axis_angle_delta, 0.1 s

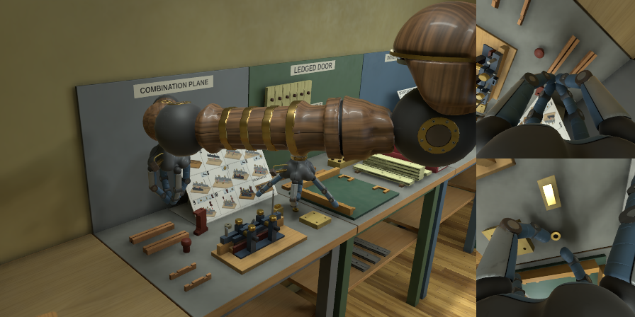R 807 -183 33, 0 0 -100, 60 -80 0, 34, tips 0 -27 163, 146 0 157, 0 27 163, -146 0 157. L 851 312 168, 0 0 -100, 6 100 0, 5, tips 0 13 177, 12 -1 179, -1 -12 178, -12 0 178. Base. Camera -248 854 728, 76 -55 -33, -58 -81 1

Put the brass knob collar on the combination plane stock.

right position: 0.0 0.0 -0.4; gripper: 3.4; thumb: 0.0 0.0 0.0; index: 0.0 0.0 0.0; middle: 0.0 0.0 0.1; ring: 0.0 0.0 0.0
left gripper: 0.1; thumb: 0.0 0.0 0.0; index: -0.4 -0.2 -0.2; middle: 0.1 0.4 -0.2; ring: 0.3 -0.1 -0.2
base: 0.0 0.0 0.0
